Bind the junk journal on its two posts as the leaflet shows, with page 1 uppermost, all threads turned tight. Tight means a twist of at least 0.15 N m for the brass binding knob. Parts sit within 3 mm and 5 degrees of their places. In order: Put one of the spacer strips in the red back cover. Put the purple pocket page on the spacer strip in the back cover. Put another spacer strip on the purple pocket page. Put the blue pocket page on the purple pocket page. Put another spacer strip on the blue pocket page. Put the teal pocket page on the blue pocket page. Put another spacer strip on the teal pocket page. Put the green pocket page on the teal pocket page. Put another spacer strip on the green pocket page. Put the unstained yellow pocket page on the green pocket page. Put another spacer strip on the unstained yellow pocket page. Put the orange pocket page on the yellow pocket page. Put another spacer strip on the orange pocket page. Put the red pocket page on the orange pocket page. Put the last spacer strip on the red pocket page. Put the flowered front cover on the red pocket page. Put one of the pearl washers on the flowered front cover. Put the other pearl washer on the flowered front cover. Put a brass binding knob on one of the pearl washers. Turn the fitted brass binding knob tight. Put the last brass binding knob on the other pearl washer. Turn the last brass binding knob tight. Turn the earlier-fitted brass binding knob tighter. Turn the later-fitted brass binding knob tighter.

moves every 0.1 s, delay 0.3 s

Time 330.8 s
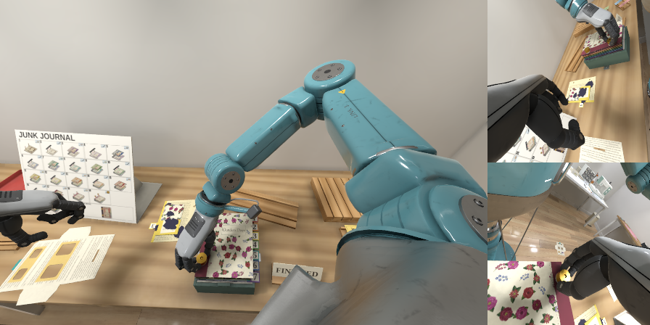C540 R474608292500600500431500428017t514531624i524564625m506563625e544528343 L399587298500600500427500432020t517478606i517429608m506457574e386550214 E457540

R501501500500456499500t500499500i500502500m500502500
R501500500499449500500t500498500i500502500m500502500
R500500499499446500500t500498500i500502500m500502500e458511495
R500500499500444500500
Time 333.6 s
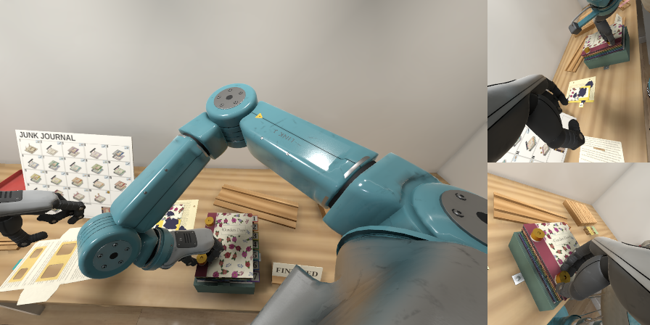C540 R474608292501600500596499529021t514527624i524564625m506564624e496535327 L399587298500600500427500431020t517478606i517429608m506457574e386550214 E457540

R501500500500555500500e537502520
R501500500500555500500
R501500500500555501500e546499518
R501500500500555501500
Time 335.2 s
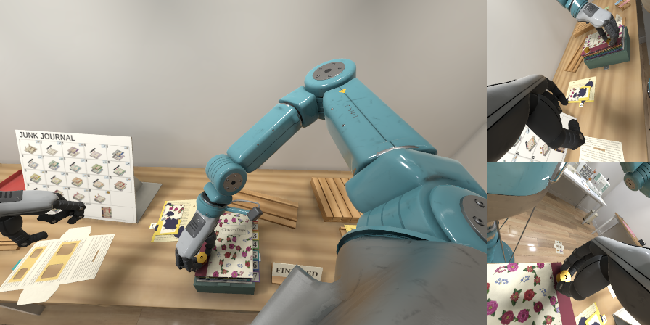C540 R474608292500600500428500431017t514530624i523563625m506563625e544528343 L399587298500600500427500431020t517478606i517429608m506457574e386550214 E457540

R500501500501473499500t500499500i500501500m500501500e494526503
R501501500500462499500t499499500i500502500m500502500
R501500500499453500500t499498500i500502500m500502500
R500500500499448500500
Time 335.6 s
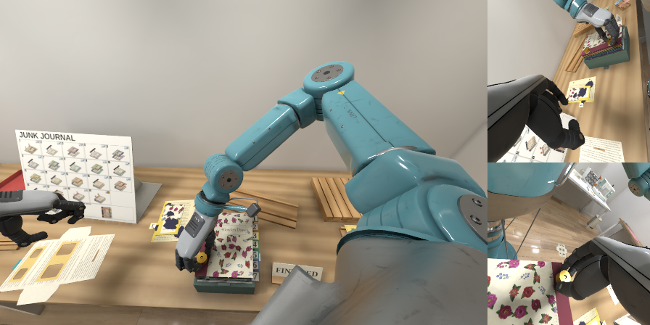C540 R474608292500600500435500424019t515529624i524563625m506563625e544530343 L399587298500600500427500432020t517478606i517429608m506457574e386550214 E457540

R499500500500445500500m500501500e453506493
R500500499500444500500
R500500500500444500500e453500486
R500500500500445500500
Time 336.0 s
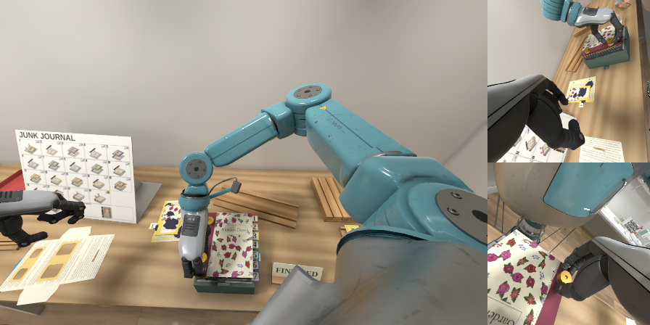C540 R474608292501600500495500400023t514527624i524565625m506565625e533539343 L399587298500600500427500432020t517478606i517429608m506457574e386550214 E457540

R500500500501445500500e458494481
R500501500501445500500t500501499e459489478
R500501501501445500500
R500500501501445500500e472492481
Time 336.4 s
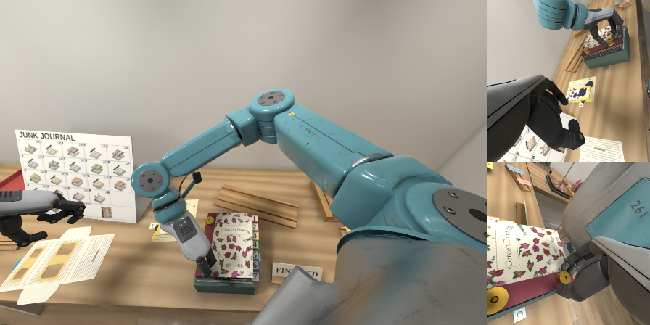C540 R474608292500600499570499429024t514526624i524566625m506566625e513540338 L399587298500600500427500432020t517478606i517429608m506457574e386550214 E457540

R500500500500445500500
R500500500500445500500e483490486
R500500500500451500500
R500499500500460500500
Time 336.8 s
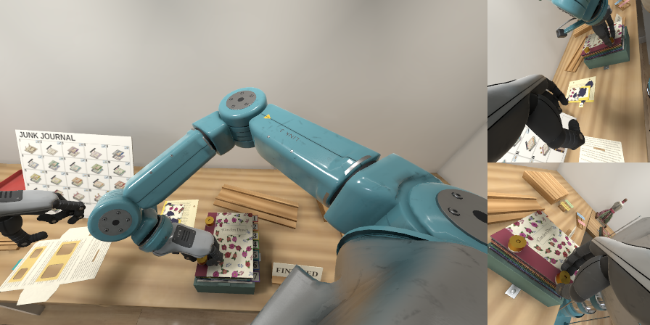C540 R474608292500600500600500502024t514527624i524566625m506566625e499537329 L399587298500600500427500432020t517478606i517429608m506457574e386550214 E457540

R500500500500475500500
hold
Rt501499501i500501500m500501500
R500500500
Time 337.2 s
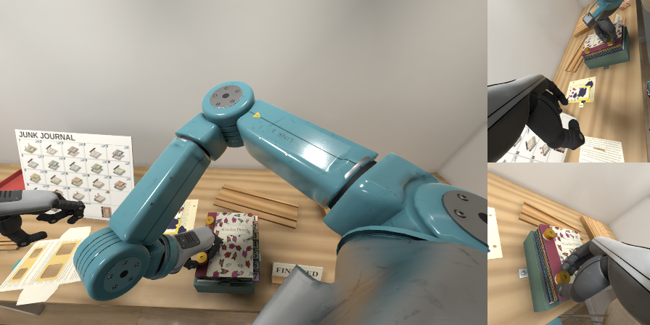C540 R474608292500600500573500568024t514527623i524566625m506566625e494533325 L400587298500600500427500432020t517478606i517429608m506457574e386550214 E457540

Ri500499500m500499500
R500500500500502500500t501505500i500496500m500496500
R500500500500504500500t501504500i500498500m500498500
R500500500500520500500t501509498i499497499m500497499
R500500500500540500500t501512496i499495498m500496498e506506506
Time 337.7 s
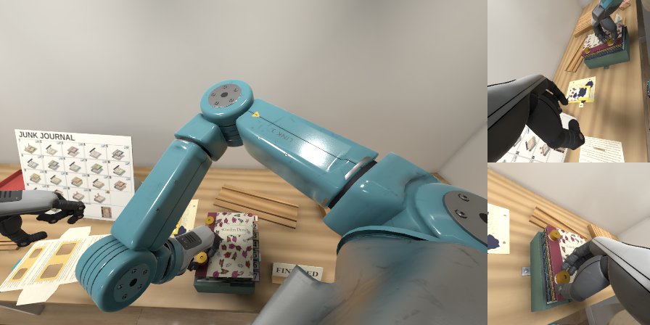C540 R474608292500600500567499574025t514526624i524566625m506567625e493533324 L400587298500600500427500432020t517478606i517429608m506457574e386550214 E457540

R500500500500552500500t502512496m500496498
R501500501500555500500t503512497i499494499m500496499e516508513
R501500501500555500500
R501500500500556500500e526505518
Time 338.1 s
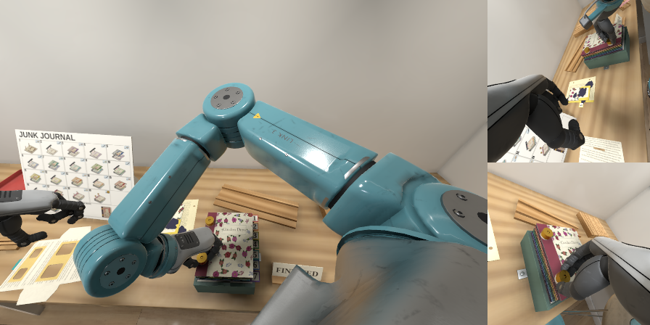C540 R474608292500600500586499550019t514530624i523563625m506563624e495534326 L400587298500600500427500432020t517478606i517429608m506457574e386550214 E457540

R501500500500556500500
R501500501500556500500t503513497e537503520
R501500500500556500500
R502500500500556500500e545500518
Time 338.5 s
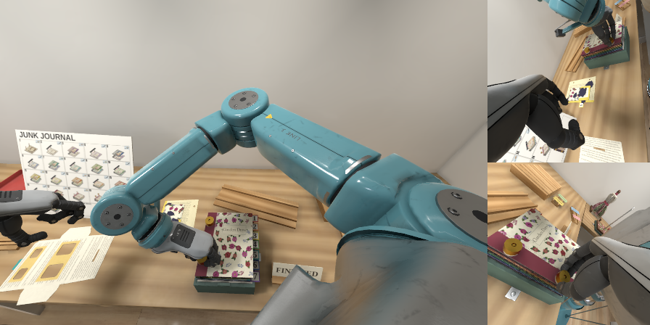C540 R474608292500600500596500472018t514529624i523563625m507562624e503538332 L399587298500600500427500432020t517478606i517429608m506457574e386550214 E457540

R502500500500555500500
R501500500500555501500e549495512
R501500500500556501500t505512497
R501501500500556501500e544487504
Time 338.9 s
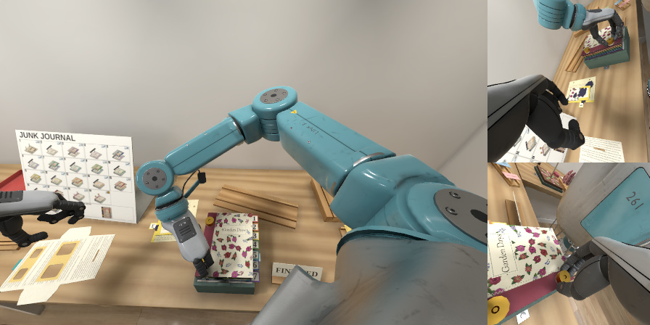C540 R474608292501600501544500410018t513530624i523562625m507562625e520539340 L399587298500600500427500431020t517478606i517429608m506457574e386550214 E457540

R501501500500549500500
R501500499500540500500t504510497
R501500499500531501500
R501500499499518501500
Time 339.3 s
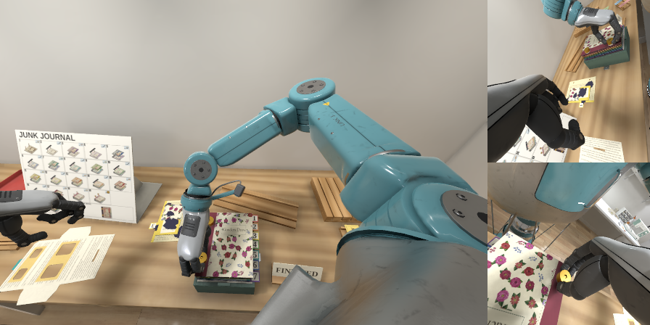C540 R474608292501600501465501406018t514530624i523563625m507563625e539535344 L399587298500600500427500432020t517478606i517429608m506457574e386550214 E457540

Rt504511497
Rt504510497i500495498
hold
R501500499500498500500t502508498i499496499
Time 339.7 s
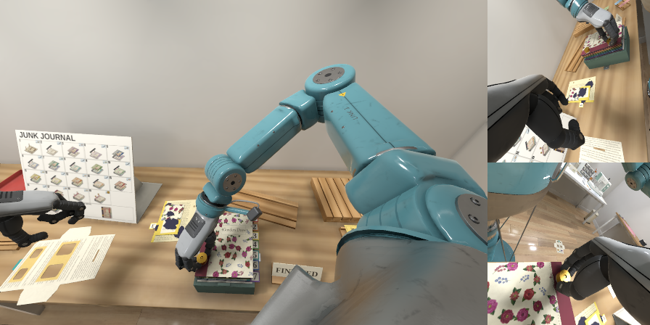C540 R474608292501600500427501431018t514530624i523563625m507563625e545530343 L399587298500600500427500432020t517478606i517429608m506457574e386550214 E457540

R501500499500493500500t501502500i499499500m500499500
R501500499501486500500t500499500i499501500m500501500
R501501499501473499500t500499500i500501500m500502500e491518502
R501501499500461499500t500498500i500502500m500502500
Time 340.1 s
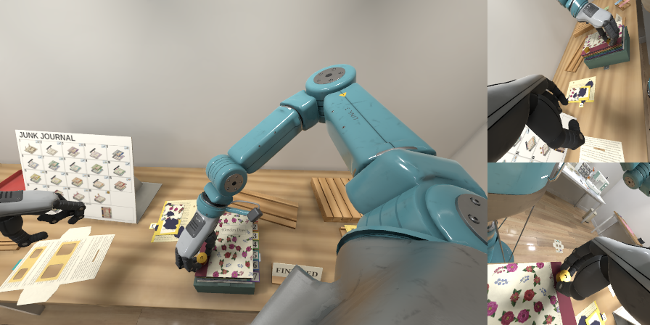C540 R474608292500600500427500431018t515530624i524563625m507563625e546530343 L399587298500600500427500432020t517478606i517429608m506457574e386550214 E457540

R500500500499453500500t500498500i500502500m500502500
R499499500499448500500
R500500499499445500500e454507493
R500500499500444500500i500501500m500501500
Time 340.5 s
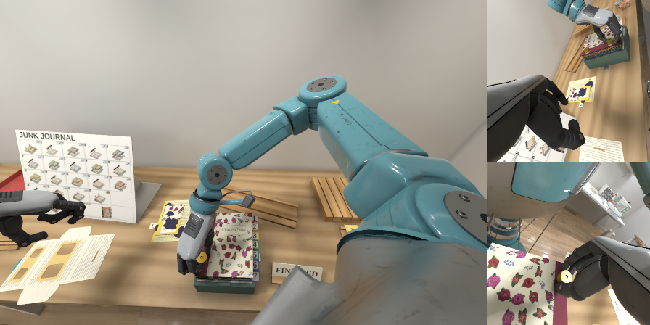C540 R474608292501600501457502410022t514528624i523565625m507565625e541536344 L399587298500600500427500431020t517478606i517429608m506457574e386550214 E457540

R500500500500445500500t501500500e452500486
R500500500500445500500
R500500501501444500500e457496481
R499500500501444500500e460489479
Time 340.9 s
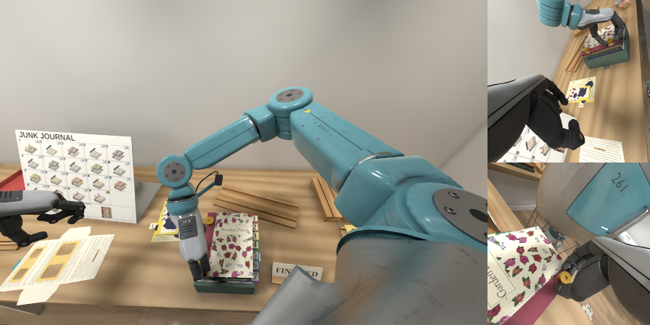C540 R474608292500600500534500406025t514526624i523567625m507567625e523540341 L399587298500600500427500432020t517478606i517429608m506457574e386550214 E457540

R500500500501445500500
R500500501501445500500e472491481
R500501501501445500500
R500500500500445500500e482490485
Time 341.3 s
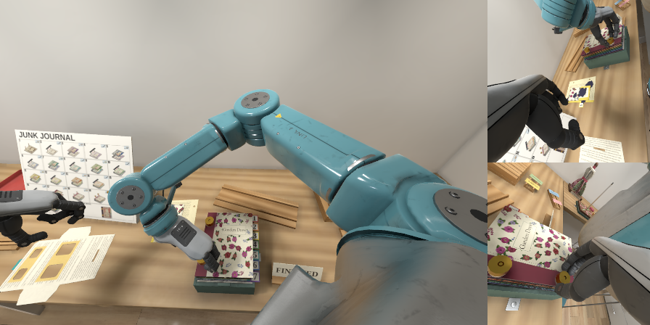C540 R474608292500600499592499461026t515526624i523568625m507567625e505538333 L399587298500600500427500432020t517478606i517429608m506457574e386550214 E457540

R500500500500447500500
R500500500500451500500
R500500500500468500500
R500500500500487500500
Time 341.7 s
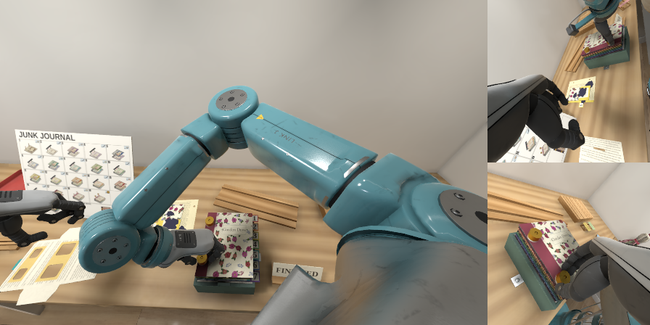C540 R474608292500600500591500541026t515526624i523568625m507567625e495535326 L400587298500600500427500432020t517478606i517429608m506457574e386550214 E457540

hold
hold
R500500500500503500500t500501500i500498500m500499500
R500500500500509500500i500499500m499500500
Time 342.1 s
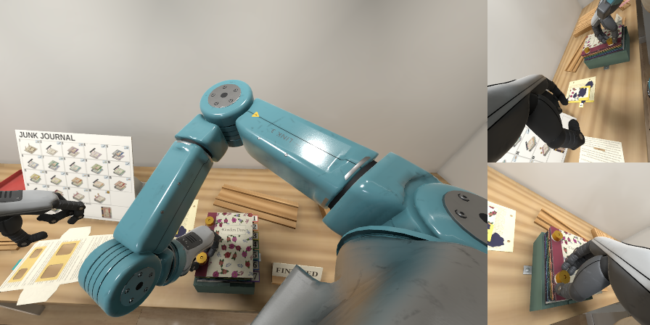C540 R474608292500600500561499579026t515526624i523568625m507567625e493533324 L399587298500600500427500432020t517478606i517429608m506457574e386550214 E457540

R500500500500526500500t500505499i500498499m500498499e502503502
R500500500500544500500t500502500i500498500m500498500
R500500500500554500500t500501500i501500500m501500500
R500501501500555500500t501505499i500498500m500499500e515508513
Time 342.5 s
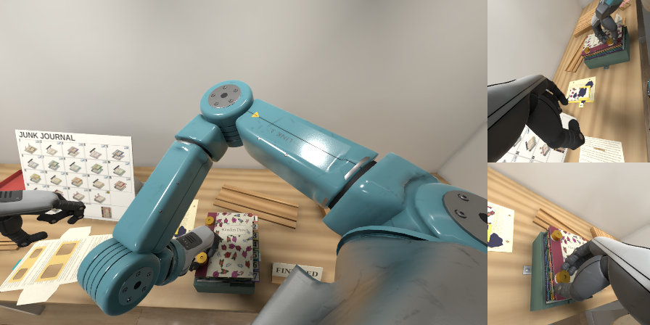C540 R474608292500600500565500576025t515527624i523566625m506567625e493533325 L399587298500600500427500432020t517478606i517429608m506457574e386550214 E457540

R501501501500555500500t501510498i499496499m500497499
R501500500500555500500t501512497i499495499m499495499
R501500500500555500500t502512497i499495499m500495499e531504519
R501500500500555500500t503512497i500494499m500496499
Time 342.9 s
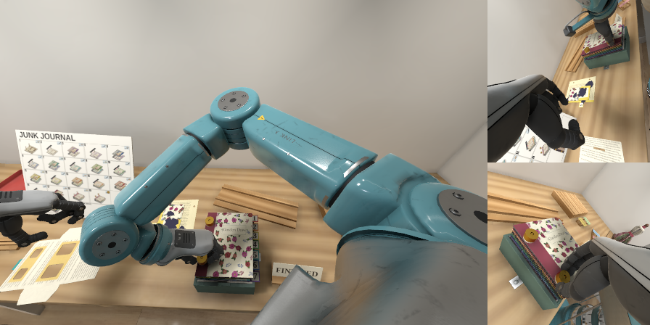C540 R474608292500600500599500513022t515528624i524565625m507566625e498536328 L399587298500600500427500431020t517478606i517429608m506457574e386550214 E457540

R501500500500555500500e540500519
R502500500500555501500t503513497
R502500500501554501500e548497516
R502500500500554500500
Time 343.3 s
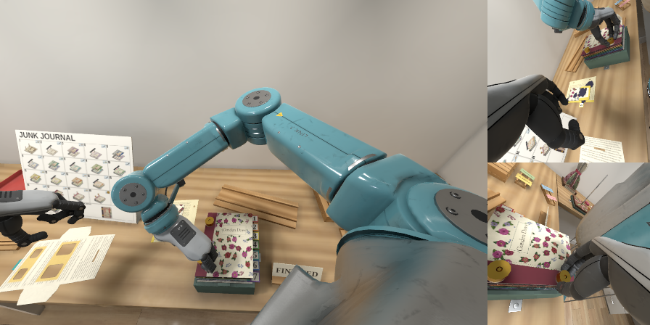C540 R474608292501600500577500436018t514530624i523563625m506563624e510539336 L399587298500600500427500432020t517478606i517429608m506457574e386550214 E457540

R501500500500555500500e549492509
R502500500500554501500
R502500499501547501500t503511497e533484501
R501501499500539501500t503510497
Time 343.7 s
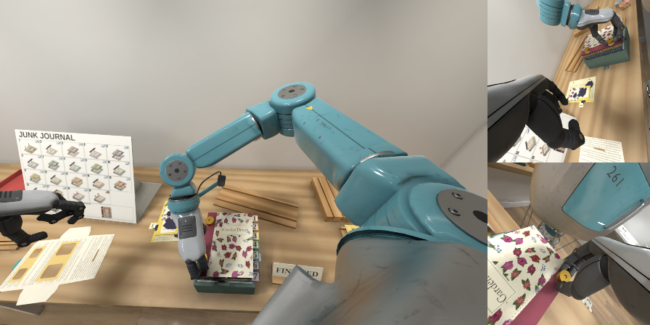C540 R474608292501600501507501400017t514531624i524563625m506563625e530538342 L400587298500600500427500431020t517478606i517429608m506457574e386550214 E457540

R501500499500529501500t503509497e511483498
R501500498500514501500
Rt503510497
R501500499500500500500t503512497m500495498
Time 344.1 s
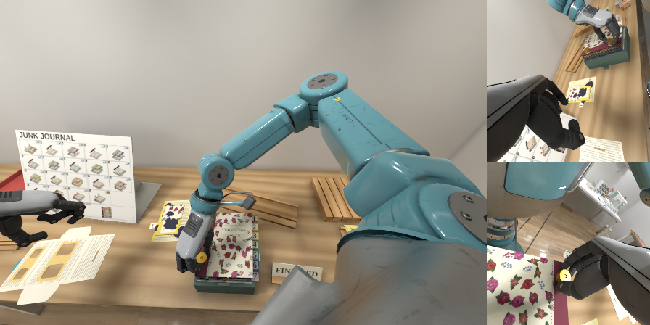C540 R474609292501600501440501420017t514531624i524564625m506564625e544532344 L399587298500600500427500432020t517478606i517429608m506457574e386550214 E457540

hold
hold
R501500499500493500500t502507498i499497499m500498499
R501500499500485500500t500501500i500499500m500499500
R501500500500471499500t500499500i500501500m500501500e491520502
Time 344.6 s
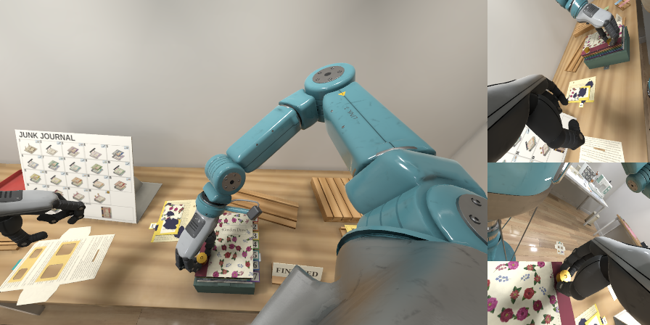C540 R474608292500600500430501429017t514530624i524563625m507563624e545529343 L399587298500600500427500432020t517478606i517429608m506457574e386550214 E457540

R501500500500458499500t500498500i500501500m500502500
R501500499500450500500t500498500i500502500m500502500
R500500499500447500500t500498500i500502500m500501500e457510495
R499500500500445500500m500501500
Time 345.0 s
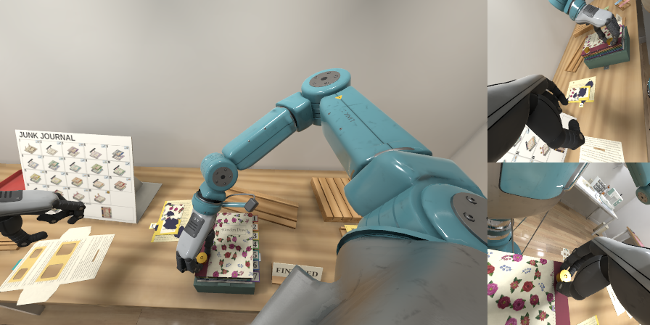C540 R474608292501600501448501415019t514530624i524564626m507564625e543534344 L399587298500600500427500431020t517478606i517429608m506457574e386550214 E457540

R499500500500444500500e451503488
R500500500500444500500
R500500500500445499500e455498482
R499501500501445500500e458492480
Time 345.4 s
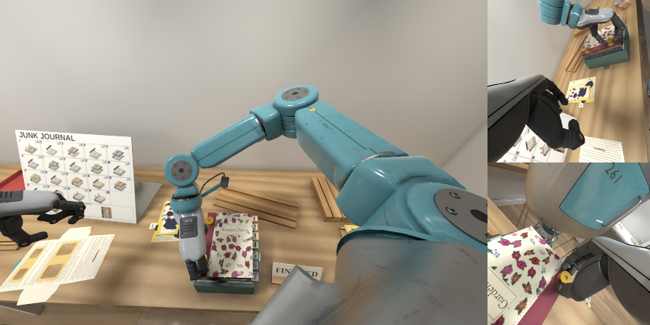C540 R474608292500600500522500402024t514527624i524566626m507566625e526540342 L399587298500600500427500432020t517478606i517429608m506457574e386550214 E457540

R499501500501444500500e462488479
R500500501501444500500
R500500501501447500500e475492482
R500500500500464500500
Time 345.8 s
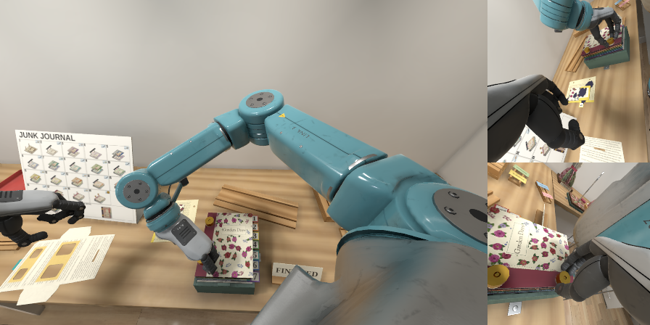C540 R474608292500600499586499449025t515526624i524567626m507567625e508539335 L399587298500600500427500432020t517478606i517429608m506457574e386550214 E457540

R500500500500485500500i500501500
hold
hold
R500500500500503500500t501502500i499497500m500499500
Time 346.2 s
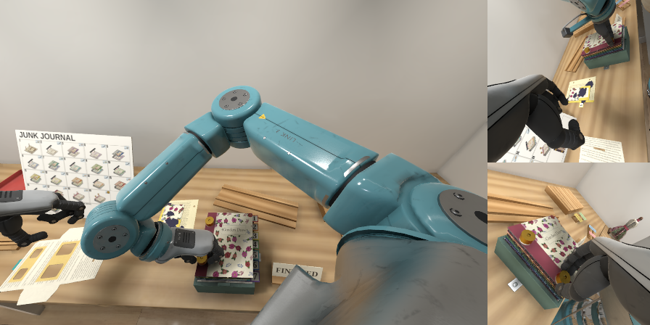C540 R474608292501600500598499518025t514527624i524567626m507567625e497536328 L399587298500600500427500432020t517478606i517429608m506457574e386550215 E457540

R500500500500508500500t501501500i499499500m500500501
R501500500500526500500t501505499i499497499m500498500
R501500500500545500500t501509498i500496499m500496499e519504514
R500500501500554500500t501513497i500495499m500495498
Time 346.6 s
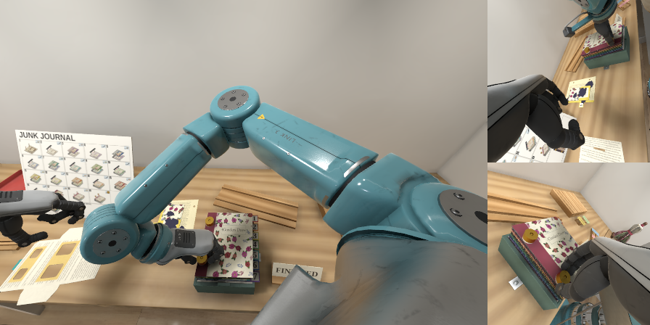C540 R474608292500600500598499520025t514527624i524567626m507566625e497536328 L399587298500600500427500432020t517478606i517429608m506457574e386550214 E457540

R500500501501555500500i500496499e532503519
R501500501501555500500t503512497i499494499m499496499
R502500500500556500500t504512497e542500519
R502500500499556501500i499494498
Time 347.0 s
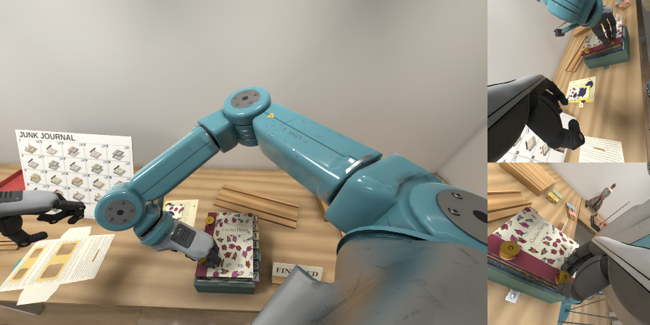C540 R474608292500600500594500465019t513530624i524563625m507563624e504538333 L400587298500600500427500431020t517478606i517429608m506457574e386550214 E457540

R502500500500555501500t505512497e550498515
R502500500500555500500e549493511
R501500500500555500500
R501500500500551500500e540486504
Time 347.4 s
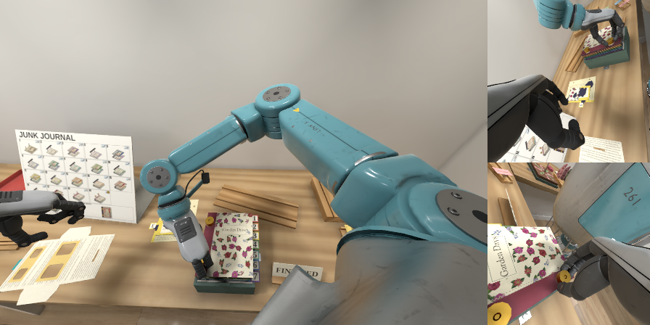C540 R474608292500600501538501408017t512530624i524563625m506562624e521538340 L400587298500600500427500431020t517478606i517429608m506457574e386550214 E457540

R502500500500546501500
R502500499500540501500e522486499
R502500499499535501500e518494499
R501500499499524501500
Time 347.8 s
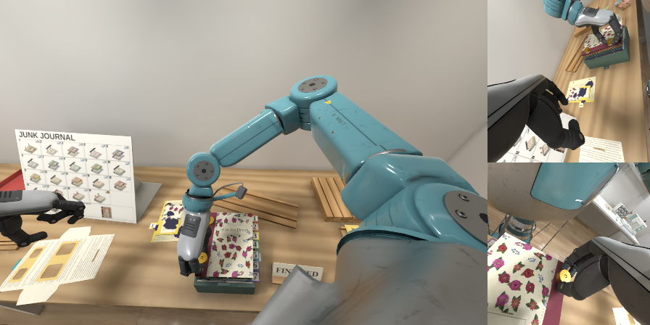C540 R474608292501600501461502408017t513531624i524563625m506563625e539534343 L400587298500600500427500432020t517478606i517429608m506457574e386550214 E457540

R501499498
R501499498500502500500
R501500499
Rt505510497i499493498
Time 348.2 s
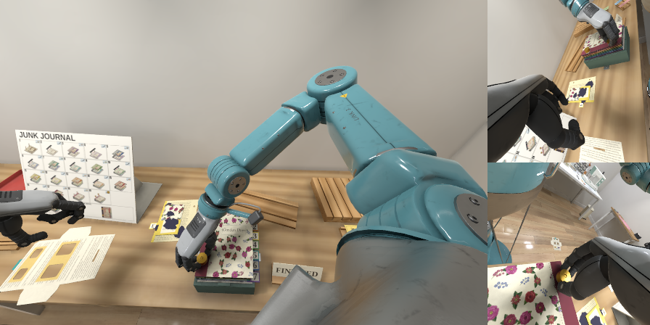C540 R474609292500600500422501438017t513531624i524564625m506563625e547531343 L399587298500600500427500432020t517478606i517429608m506457574e386550214 E457540

R501500499500497500500t502505499i499496499m500498499
R501500499500492500500t500499500i500501500m500501500
R501500499500483499500e495504501
R501500500501473499500t500499500i500502500m500502500
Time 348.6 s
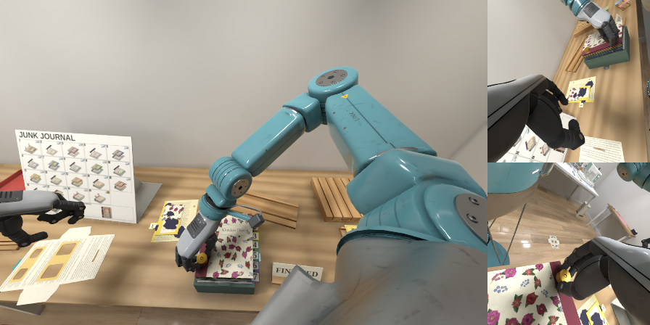C540 R474608292500600500421500439017t513531624i524564625m506563625e547531343 L399587298500600500427500432020t517478606i517429608m506457574e386550214 E457540

R500500500500464500500t500498500m500502500
R500500500499455500500i500501500
R500500499499448500500
R500500499500445500500
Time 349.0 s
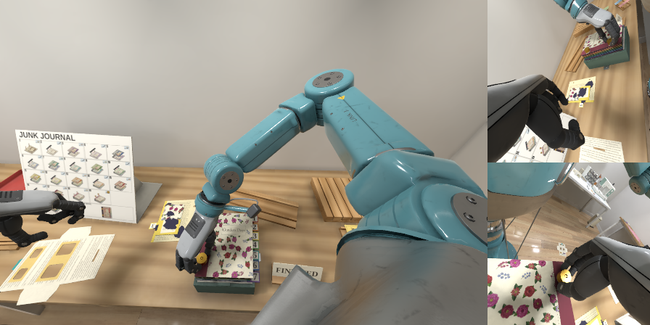C540 R474608292501600501437501422021t512530624i524566625m506565625e545532344 L399587298500600500427500432020t517478606i517429608m506457574e386550214 E457540

R500500499500444500500e452505491
R500500500500444500500t501499500
R500500500500445500500e452499484
R500500500501445500500t501499500
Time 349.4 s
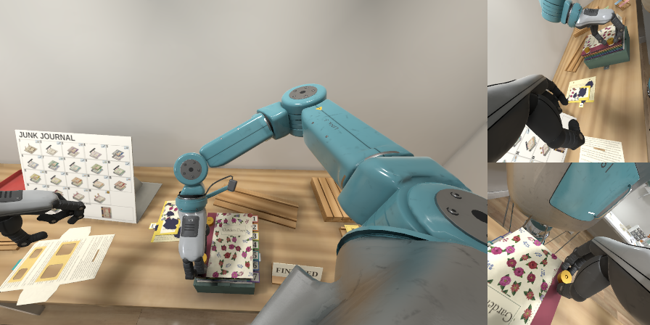C540 R474608292500600500505500400023t512528624i524567625m505566625e531539343 L399587298500600500427500432020t517478606i517429608m506457574e386550214 E457540

R500500500501445500500e458493479
R500500501501445500500e462489478
R500500501501451500500
R500500501501472500500
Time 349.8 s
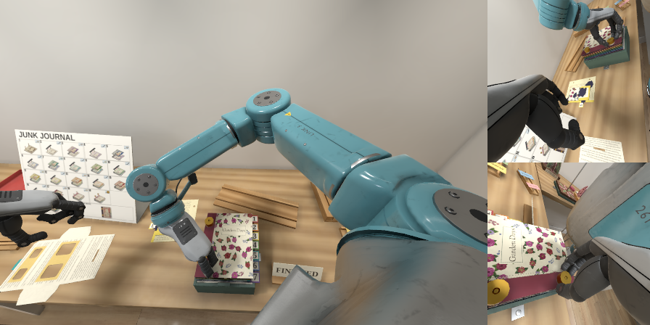C540 R474608292500600500576500435025t513527624i524567625m505566625e511540337 L400587298500600500427500432020t517478606i517429608m506457574e386550214 E457540

R500500501500491500500t500501500
hold
hold
R499500498501503500500t501499500i500497500m501497500
